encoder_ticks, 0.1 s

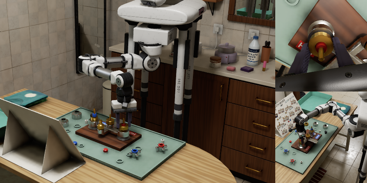R joints 52 92 -86 113 -87 93 23, 695 35 101, 0 0 -100, 61 -79 0, 44. Torso joints 606. Base. Camera 2271 660 935, -88 -31 -36, -35 94 3
2639,3091,1075,3330,1060,3111,2314,44,606,0,0,2048

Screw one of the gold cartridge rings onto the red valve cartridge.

2640,3094,1071,3327,1064,3104,2612,32,606,0,0,2048
